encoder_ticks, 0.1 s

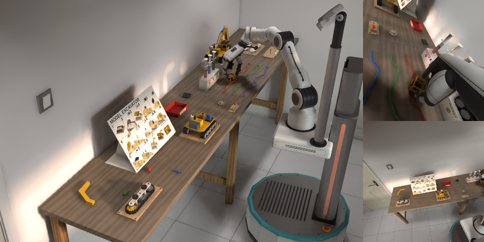R joints 48 43 67 12 89 -129, 588 -395 64, -1 0 -100, 73 68 -1, 32, tips 21 29 176, 21 104 178, 9 62 105, -14 57 94, -30 55 84. Torso joints 426. Base. Camera -134 2365 1447, 31 -79 -53, -93 -37 0
2596,2536,2808,2181,3063,581,32,21,29,176,21,104,178,9,62,105,-14,57,94,-30,55,84,426,0,0,2048

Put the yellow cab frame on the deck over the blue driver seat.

2597,2538,2812,2184,3057,579,32,22,30,176,21,103,178,9,62,105,-14,57,93,-30,56,84,426,0,0,2048
